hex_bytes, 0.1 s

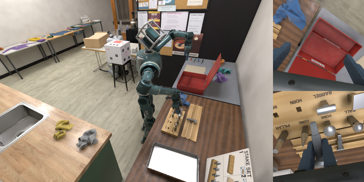R 302 856 788, 21 97 -12, 46 1 89, 16. L 472 577 1291, 0 100 0, 14 0 99, 110. Base. Camera 1005, -4 61 79, 100 7 0

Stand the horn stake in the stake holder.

84A7B48177FB76E813FFF800800800800800800000800800800
